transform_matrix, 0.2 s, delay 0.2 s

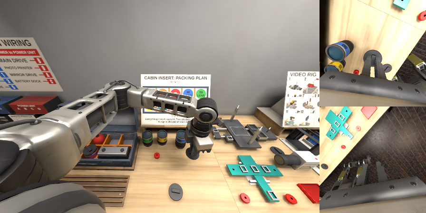R 330 -351 272, 0 0 -100, 0 -100 0, 22. L 405 63 111, 0 0 -100, -79 -61 0, 11. Base. Head 31 34. Camera 115 46 507, 70 43 -57, 52 -85 0
right matrix: 1.000 -0.004 -0.001 0.330 -0.004 -1.000 -0.001 -0.351 -0.001 0.001 -1.000 0.272; gripper: 0.022
left matrix: 0.614 -0.789 0.004 0.405 -0.789 -0.614 0.002 0.063 0.001 -0.004 -1.000 0.111; gripper: 0.011
base: 0.000 0.000 0.000
head: 0.548 0.601

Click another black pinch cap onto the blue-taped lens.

right matrix: 1.000 -0.004 -0.001 0.331 -0.004 -1.000 -0.001 -0.351 -0.001 0.001 -1.000 0.272
left matrix: 0.640 -0.768 -0.002 0.465 -0.768 -0.640 0.002 0.121 -0.002 0.000 -1.000 0.138; gripper: 0.000
head: 0.546 0.601
